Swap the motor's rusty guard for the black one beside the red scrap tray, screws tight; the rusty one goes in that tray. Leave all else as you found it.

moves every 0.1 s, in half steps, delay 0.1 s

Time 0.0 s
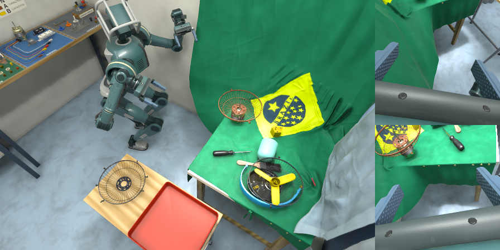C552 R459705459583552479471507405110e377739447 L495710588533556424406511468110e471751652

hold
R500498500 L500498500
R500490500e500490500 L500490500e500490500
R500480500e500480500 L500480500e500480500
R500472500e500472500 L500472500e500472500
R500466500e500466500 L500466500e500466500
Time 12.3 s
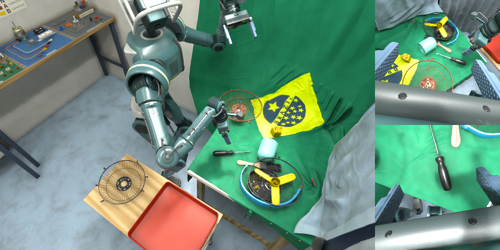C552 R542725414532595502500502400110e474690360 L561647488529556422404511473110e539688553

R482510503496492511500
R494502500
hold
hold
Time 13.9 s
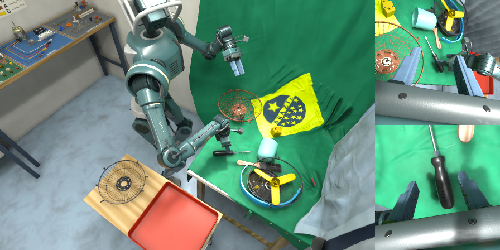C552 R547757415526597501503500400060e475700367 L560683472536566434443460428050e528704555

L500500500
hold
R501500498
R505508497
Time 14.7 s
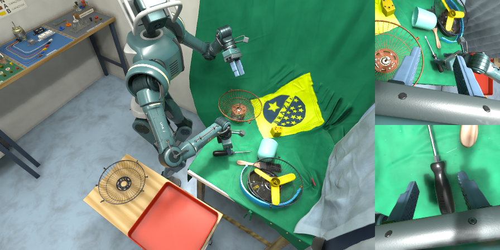C552 R550762415526596501504500400060e476702368 L560684472536566434443459428050e528704555

R517542499
R511536499
R508530501500498500460
R506520502500498500460
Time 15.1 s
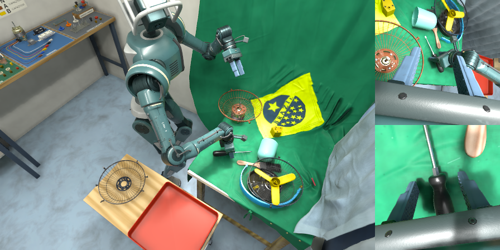C552 R554771415526597501504500400060e478705372 L560684472536566434443459428050e528704555

R504512501500500500460
R501506498500502500460
R500502500500500500461
hold
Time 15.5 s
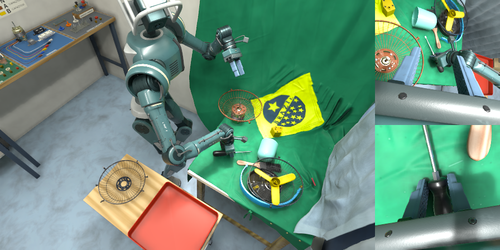C552 R554774415526597501504500400025e479706373 L560684472536566434443459428050e528704555

hold
hold
R500498500
R500490500
R498480499
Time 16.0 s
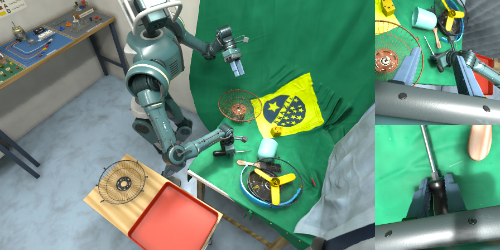C552 R554773415526597501505500400023e479706373 L560684472536566434443459428050e528704555

R501462498
R501446498
R503440499
R500444500
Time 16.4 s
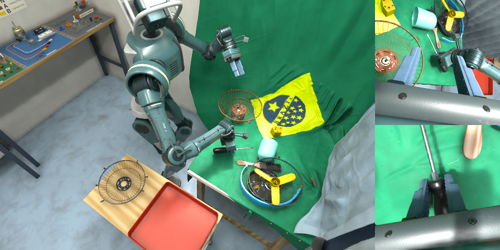C552 R554764415526596501505500400023e479703371 L560684472536566434443459428050e528704555

R500458500
R500474500
R500488500
hold
